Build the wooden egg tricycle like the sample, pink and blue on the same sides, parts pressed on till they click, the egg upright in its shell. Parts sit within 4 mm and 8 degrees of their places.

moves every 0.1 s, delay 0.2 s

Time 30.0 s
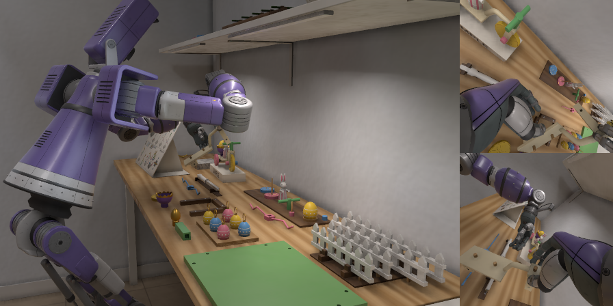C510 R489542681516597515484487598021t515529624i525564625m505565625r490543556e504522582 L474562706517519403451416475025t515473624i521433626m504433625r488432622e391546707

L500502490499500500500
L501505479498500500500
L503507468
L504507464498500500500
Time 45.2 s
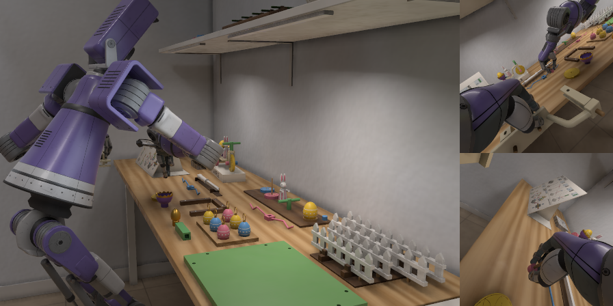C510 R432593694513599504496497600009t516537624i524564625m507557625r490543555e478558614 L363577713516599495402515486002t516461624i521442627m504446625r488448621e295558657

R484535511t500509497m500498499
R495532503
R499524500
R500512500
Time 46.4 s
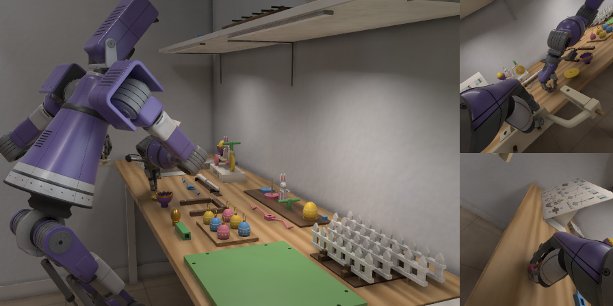C510 R419610703512599505491496600009t515536624i524564626m507557625r490543555e466564620 L363577713516599495402515486002t516461624i521442627m504446625r488448621e295558657

Rt500498500i500502500m500503500
Rt500493500i500505500m500507500r500499502
Rt500489500i500509500m500511500r500499505
Ri500506500r500497506
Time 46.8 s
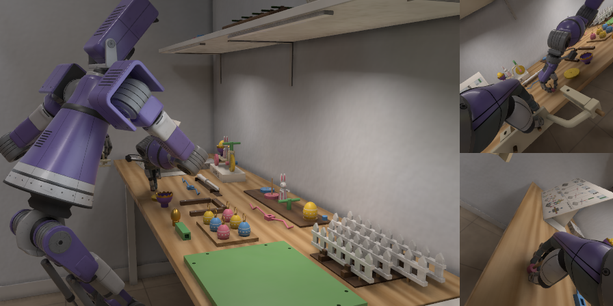C510 R419610703512599505491496600014t515534625i524566626m507559625r490543555e466564620 L363577713516599495402515486002t516461624i521442627m504446625r488448621e295558657

Ri500501500r500498506
Ri500497500r500499505
Rr500500504
hold
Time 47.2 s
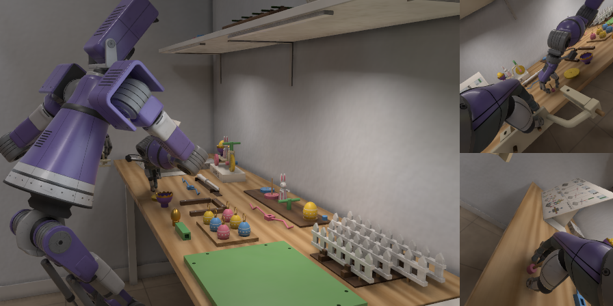C510 R419610703512599505491496600033t515524625i524573626m507570625r490540562e466564620 L363577713516599495402515486002t516461624i521442627m504446625r488448621e295558657

hold
R499490499t500495500i500505500m500505501
R499480499500501500500t500489500i500511500m500511501
R499468497500502500500t500485500i500515500m500515500
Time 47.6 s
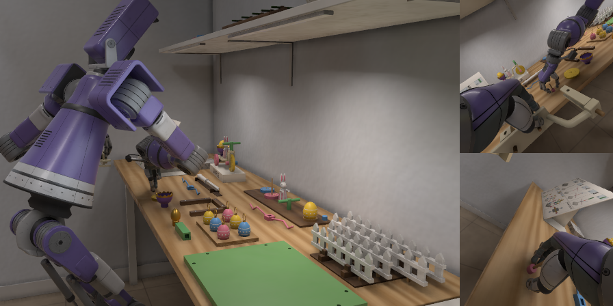C510 R419610703512599505491496600032t515523625i524570626m507570625r490540566e466564620 L363577713516599495402515486002t516461624i521442627m504446625r488448621e295558657

R501464492500503501500t500483500i500517500m500517500e508489505
R507470481500508502500t500482500i500517500m500517500e511494496
R514483471499514503500t500482499i500515500m500517500e511503484
R518493466499517504500t500487498i500512498m500513499e510509477
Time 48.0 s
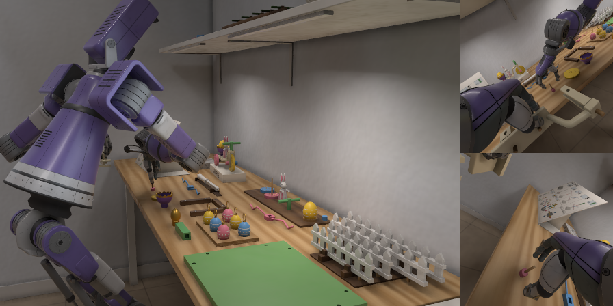C510 R418598701511599505493496600063t515508625i524587626m507586626r490540566e468561622 L363577713516599495402515486002t516461624i521442627m504446625r488448621e295558657

R519497465499517504500e510510474
R519499465499517504500t500497499e509510473
R517500466499516504500e507509473
R516500468499515504500e506507475
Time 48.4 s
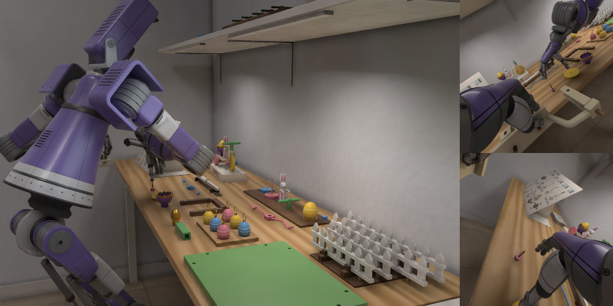C510 R425593688507600502515497599096t515490623i524603625m507604625r490540566e473564614 L363577713516599495402515486002t516461624i521442627m504446625r488448621e296558657

R515499471499514504500
R511499478499511503500
R508500485499507501500
R504500493499504500500
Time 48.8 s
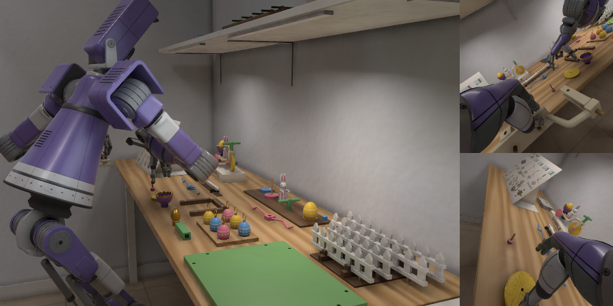C510 R431593675501600501536499593096t515488623i524604624m507605625r490540566e476567603 L363577713516599495402515486002t516461624i521442627m504446625r488448621e296558657

hold
R500500500
hold
hold
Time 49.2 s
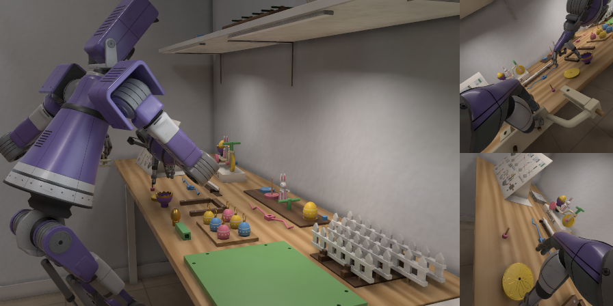C510 R433593671500600500543500590096t515488623i524605624m507605625r490540566e476568600 L363577713516599495402515486002t516461624i521442627m504446625r488448621e295558657

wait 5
R499510500
R497521500
R497532500500499500500
R497535501e497506488
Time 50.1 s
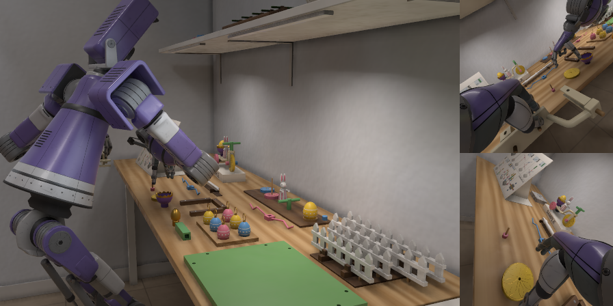C510 R433594671500600500542500591096t515488623i524605624m507605625r490540566e476568599 L363577713516599495402515486002t516461624i521442627m504446625r488448621e295558657

R499532500e497504490
R499524500e498504492
R500513499
hold
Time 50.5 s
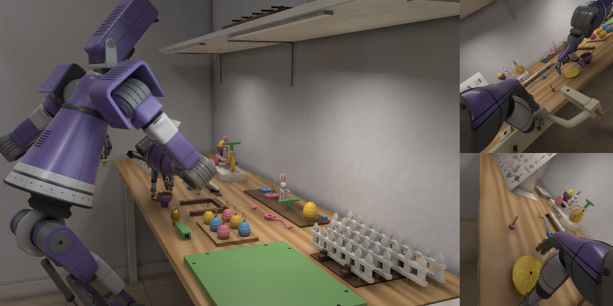C510 R432607671500600500541500591096t515488623i524605624m507605625r490540566e474571595 L363577713516599495402515486002t516461624i521442627m504446625r488448621e295558657

R500500500
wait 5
Rt500508501i500493501m500496500
Rt500510501i500491501m500494500
Rt500509501i500492501m500494500
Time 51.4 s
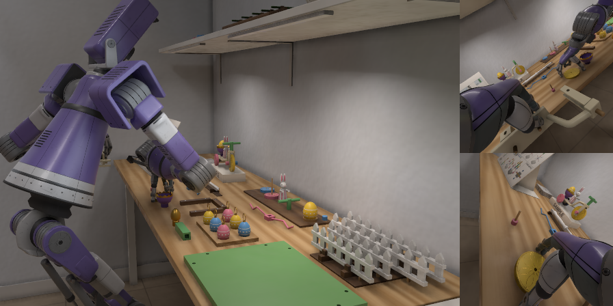C510 R432610671500600500542500591096t515489623i524604624m507605625r490540566e473571594 L363577713516599495402515486002t516461624i521442627m504446625r488448621e295558657

Rt500507500i500494500m500494500
Rt500507500i500494500m500494500
Rt500502500i500499500m500494500
Rm500494500
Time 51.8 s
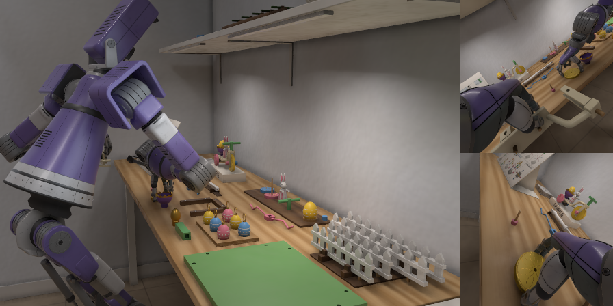C510 R432610671500600500542500591082t515499624i524595625m507598625r490540566e473571594 L363577713516599495402515486002t516461624i521442627m504446625r488448621e295558657

Rt500508501i499495501m500498501
Rt500517501i499492501m500496501r500501498
Rt501523500i499490501m500493500r500500497
Ri499489501m500491500r500500497
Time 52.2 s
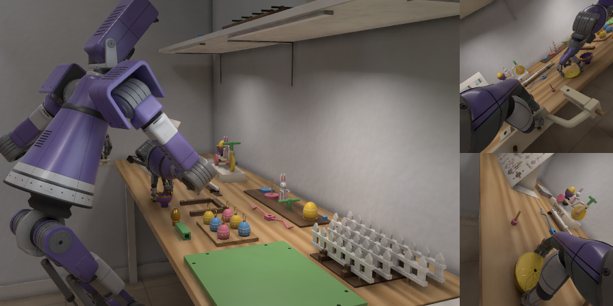C510 R432610671500600500541500591080t515499624i524594625m507594625r490540566e473571594 L363577713516599495402515486002t516461624i521442627m504446625r488448621e295558657

Rr500500497
Rr500500497
Rr500500497
hold
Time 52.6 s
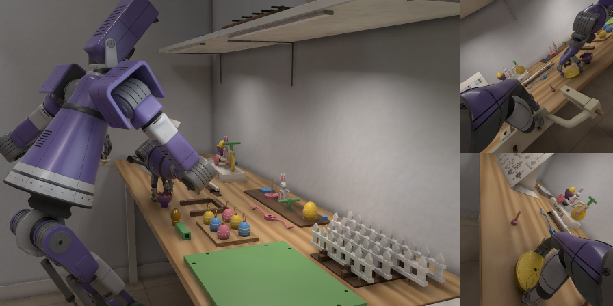C510 R432610671500600500541500591078t515502624i524594625m507595625r490540562e473571594 L363577713516599495402515486002t516461624i521442627m504446625r488448621e295558657

R500498500r500501497 L502500501
R500490500 L510502504500502500500
R501479502 L520503508500504500500
R502468507500502500500r500501498 L532505513500507500500
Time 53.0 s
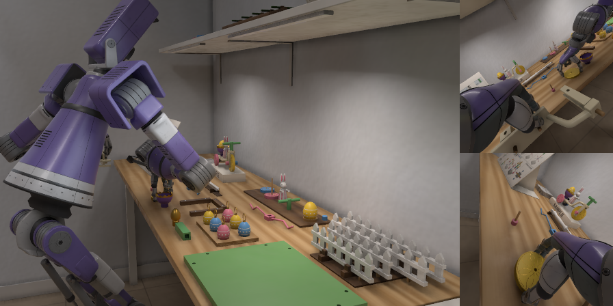C510 R432610671500600500542500591078t515502624i524594625m506595625r490541559e473571594 L364577713516599495402515486002t516461624i521442627m504446625r488448621e296558657

R503462515500504500500e500492527 L541506517501508500500
R505468529500508500500e494491536 L546507519501509500500
R508478541500512500500e488491541 L549508520500510500500e522493550
R509487549500514500500 L550508520500510499500e528494549
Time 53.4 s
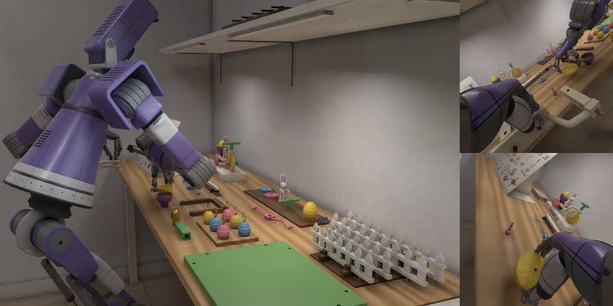C510 R433597675500600500545500589078t515502624i524594625m506595625r490542556e473568604 L378579719515599494401514496002t516461624i521442627m504446625r488448621e300556676

R510493550500514500500 L550508520500510499500e534496546
R509499547500513499500 L551507521501510499500e542501542
R507505538500511499500 L549508521501510499500
R505512525501507500500 L546511518501509499500
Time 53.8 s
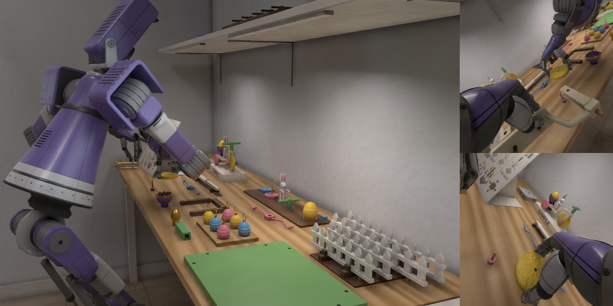C510 R436592693500600500560501580078t515502624i524594625m506595625r490542556e468566617 L396582726514599491401514509002t516461624i521442627m504446625r488448621e309554691

R503515511501503500500 L538514514500507499500
R501512502 L524517508500504499500
L511517503501502499500
L502511500
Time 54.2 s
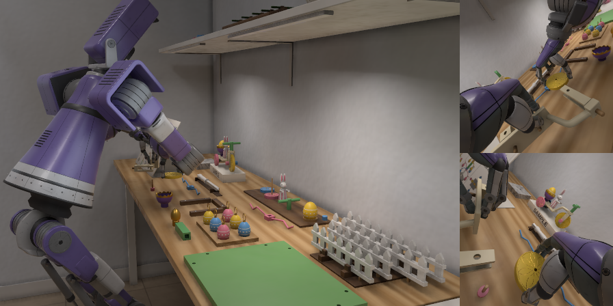C510 R438597704500600499568501573078t515502624i524594625m506595625r490542556e462565623 L415588734513599489403515522002t516461624i521442627m504446625r488448621e331558703

L500504500
L500500500500500500500
hold
R499500500 L500500498
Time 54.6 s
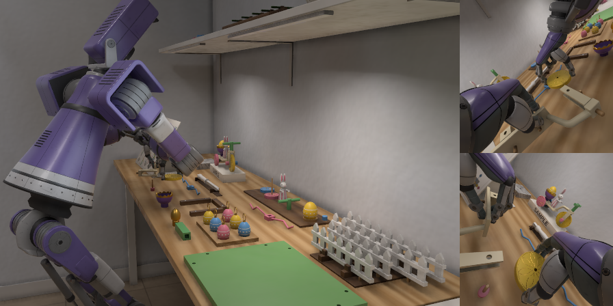C510 R438597704500600500568500573078t515502624i524594625m506595625r490542556e462565623 L416591734513599490404515523002t516461624i521442627m504446625r488448621e331559702

R495499499 L500500491
R490499499 L501500484500499499500
R489499499 L501501481
R490500500 L500501482
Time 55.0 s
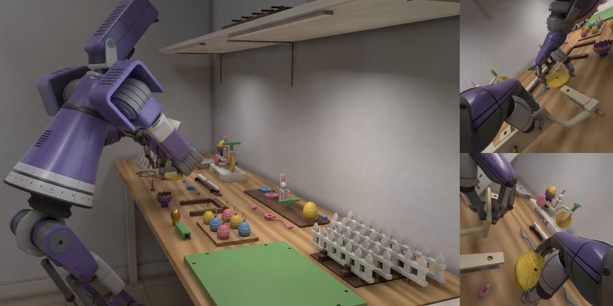C510 R438597704500600500568500573078t515502624i524594625m506595625r490542556e462565623 L416592733513599490404515523002t516461624i521442627m504446625r488448621e331559701

L500501490
R498500500 L500501496
L500502500
L500504500
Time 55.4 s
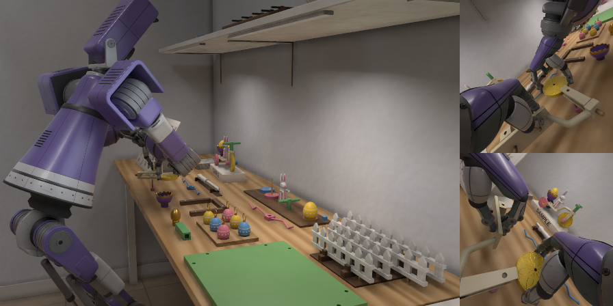C510 R434597703500600500568500573078t515502624i524594625m506595625r490542556e459565624 L416592726514599490404516522002t516461624i521442627m504446625r488448621e327560699

L500504500
L500504500
L500502500
hold
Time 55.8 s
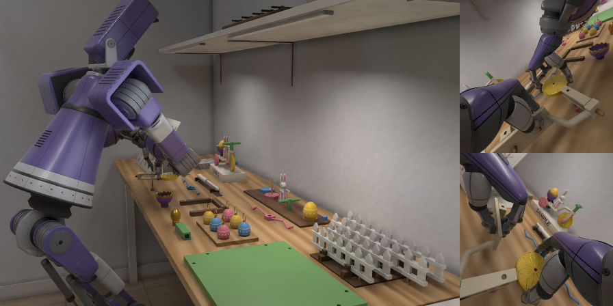C510 R434597703500600500568500573078t515502624i524594625m506595625r490542556e459565624 L416593726514599490404516522002t516461624i521442627m504446625r488448621e328561698

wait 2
R498500500500501500500 L500500500
R495499500500501499500
R493499500500501499500
R492500500
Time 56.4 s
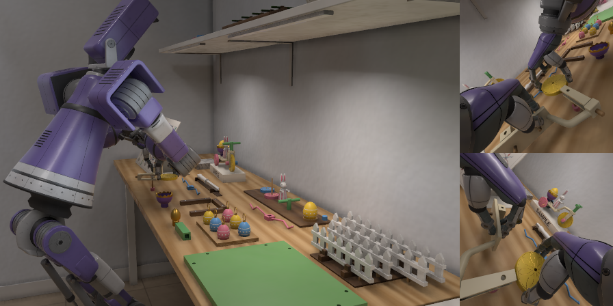C510 R434597703500600500568500573078t515502624i524594625m506595625r490542556e459565625 L417594726514599490404516522002t516461624i521442627m504446625r488448621e328561698

R489500500e497498505
R486500500e498495507
R484500500e498492509
R483500500e498491510
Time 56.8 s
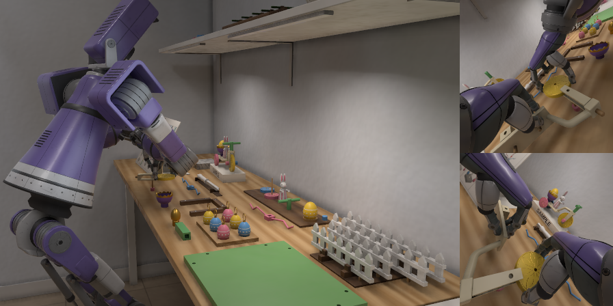C510 R430597703501600500569499572078t515502624i524594625m506595625r490542556e457565626 L417594726514599490404516522002t516461624i521442627m504446625r488448621e328561698

R482500500e498490512
R481499500e498489513
R482500500t500520499m500491499r500501500e498488513
R485500500e498489511
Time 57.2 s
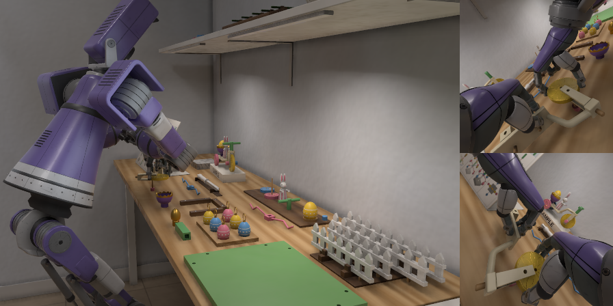C510 R423597703501600500569499572078t515502624i524594625m506595625r490542556e456562630 L417594726514599490404516522002t516461624i521442627m504446625r488448621e328561698

R491500500e498493507
R496499500e499497503
hold
hold
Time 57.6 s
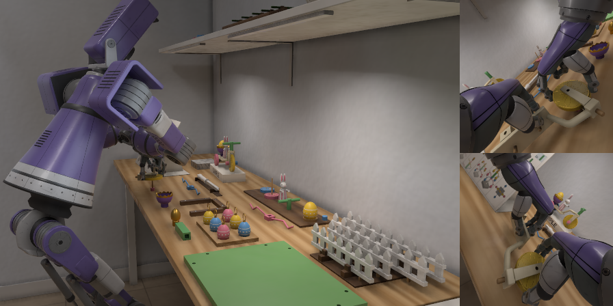C510 R417597703501600500569499572078t514502624i524594625m506595625r490543556e455558635 L416594726514599490404516522002t516461624i521442627m504446625r488448621e328561698

hold
R500501501e503495502
R500502501e505493503 L500501500
R500503500e505493503 L500503500
R500503500 L500504500
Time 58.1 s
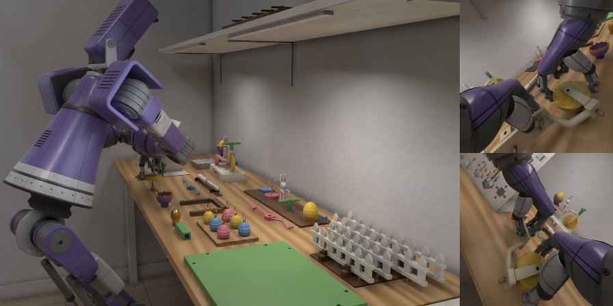C510 R417597704501600500569499573078t514502624i524594625m506595625r490543556e456557635 L416594726514599490404516522002t516461624i521442627m504446625r488448621e328561698

R500503500 L500503500
R500504500 L500504500
R500504499 L500504500
Rt502520500
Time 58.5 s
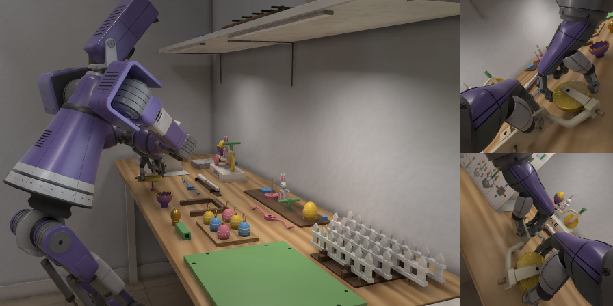C510 R417598704501600500569499572078t514502624i524594625m506595625r490543556e457555636 L417595726514599490404516522002t516461624i521442627m504446625r488448621e328561698

hold
hold
R500504500 L500504500
R500508500 L500508500
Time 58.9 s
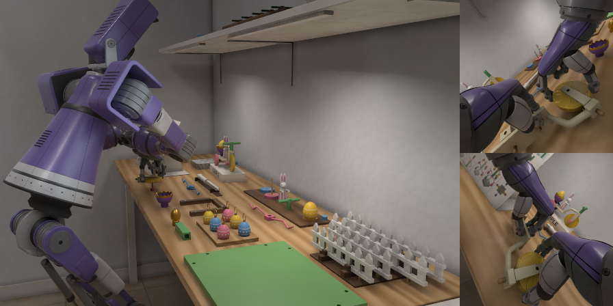C510 R417599704501600500569499572078t514502624i524594626m506595625r490543556e457556636 L417596726514599490404516522002t516461624i521442627m504446625r488448621e328562698

R500510500 L500510500
R500509501 L500509500
R500509501 L500509500501500500500
R500509500 L500509500
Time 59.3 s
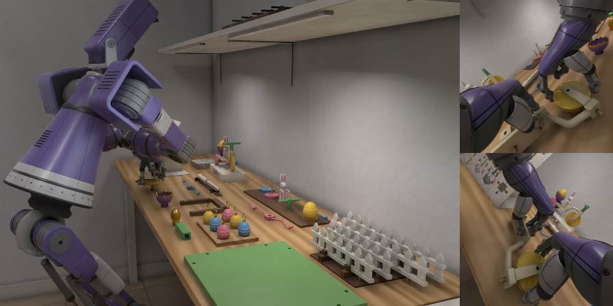C510 R417602704501600500569500573078t515502624i524594626m506595625r490543556e456557635 L417599726514599490404516522002t516461624i521442627m504446625r488448621e328562697

L500506500
R500503499
hold
R500500500
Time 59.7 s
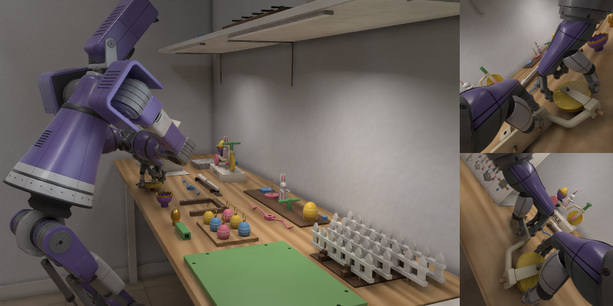C510 R417605704501600500569499573078t515502624i524594626m506595625r490543556e456558634 L417602726514599491404516522002t516461624i521442627m504446625r488448621e328563696

hold
hold
R500500501
hold
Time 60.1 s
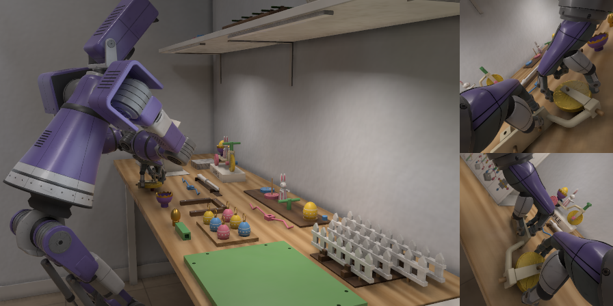C510 R417605704501600500569500572078t515502624i524594626m506595625r490543556e455558634 L417602726514599491404516522002t516461624i521442627m504446625r488448621e328563696

R500499501
hold
hold
hold
Rt501510501i500494501m500495500
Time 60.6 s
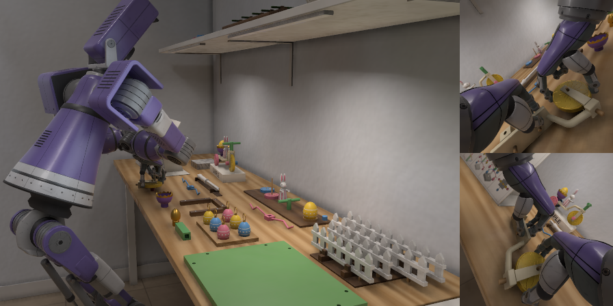C510 R417605704501600500569499573078t515502624i524594626m506595625r490543556e455558634 L417602726514599491404516522002t516461624i521442627m504446625r488448621e328563696

Rt501500500i500499500m500499500
Rt500499500i500501500m500501500
Rt500499500i500502500m500502500
Rt500499500i500503500m500503500
Rt500498500i500503500m500503500
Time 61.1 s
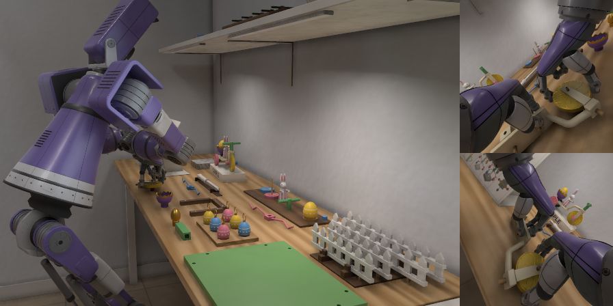C510 R417605704501600500569499573082t515499624i524595626m506596625r490543556e455558634 L417602726514599491404516522002t516461624i521442627m504446625r488448621e328563696

Rt500491500i499505500m500508500r500498504
Ri499506500r500499505
Rm500503500r500499505
Ri500501500r500499505
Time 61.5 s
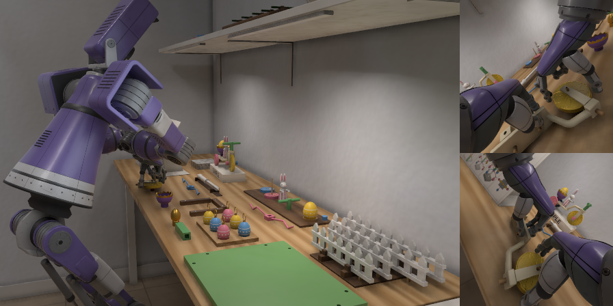C510 R417605704501600500569499573096t515491624i524602625m506603625r490542559e455558634 L417602726514599491404516522002t516461624i521442627m504446625r488448621e328563696

Rr500499505
Rr500499504
hold
Rt500501500
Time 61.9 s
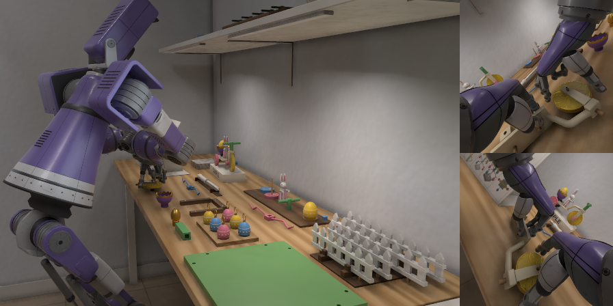C510 R417605704501600500569499573096t515490624i524603625m506603625r490540565e455558634 L417602726514599491404516522002t516461624i521442627m504446625r488448621e328563696

hold
R500495500t500507501i500496500m500494500
R500484500t500512501i500490500m500488500
R505472497t500513500i500489500m500488500e510489504
R513465492500499500500t500511500i500490500m500488500e523480503
R527471483t500510500i500489500m500488500e536478495
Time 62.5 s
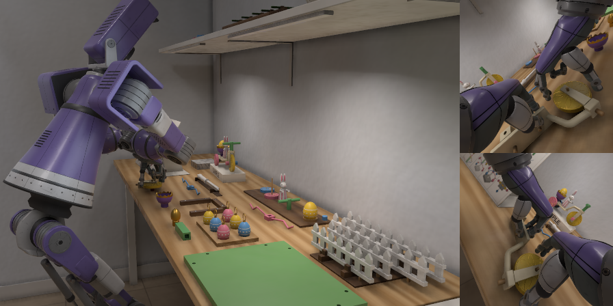C510 R417602704501600500569499572085t515497625i523597626m506597625r490540566e456557635 L417602726514599491404516522002t516461624i521442627m504446625r488448621e328563696

R539485475499498499500t500513500i500489500m500488500e543486480
R547496469499497499500t500512500i500490500m500488500e545494467
R550500467499497499500t500510500i500488500m500490500e545495459
R550501468499497499500t500502500i500495500m500495500e542493456
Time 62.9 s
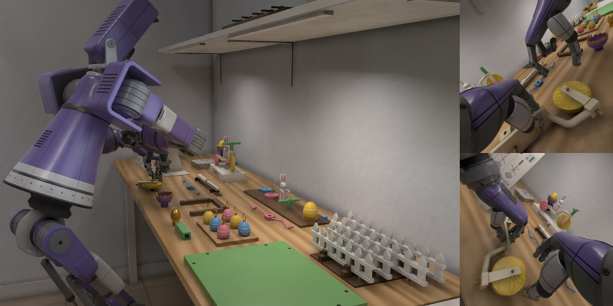C510 R427591698502600500568499574056t515512625i523583626m506581625r490540566e468550632 L417602726514599491404516522002t516461624i521442627m504446625r488448621e328564696

R550500468499497499500t500502500i500494500m500497500e538491453
R549500468498497499500i500498500e535489450
R549500468499497499500t500507499i500495499m500496499r500500499
R549501468499497499500t500501500i500499500m500499500r500500501
